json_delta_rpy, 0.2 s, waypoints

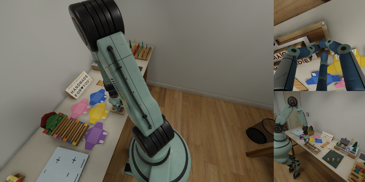R 247 -210 52, 0 -2 -100, 77 64 -1, 13, tips 0 -10 144, 17 -2 145, -3 16 144. Base. Head -73 51. Camera -6 137 728, 18 -61 -77, -96 -29 0

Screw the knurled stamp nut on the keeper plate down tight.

{"arm": {"position": {"x": -0.6, "y": 2.8, "z": -5.1}, "rotation": {"roll": 0.4, "pitch": 0.0, "yaw": -0.6}, "thumb": {"thumb_x": 0.0, "thumb_y": 18.5, "thumb_z": -11.0}, "index": {"index_x": -33.0, "index_y": -7.1, "index_z": -20.5}, "middle": {"middle_x": 18.6, "middle_y": -25.0, "middle_z": -19.5}}, "base": {"forward": -0.8, "left": -0.1, "turn_left": 0.0}, "head": {"pan": 0.1, "tilt": 0.0}}
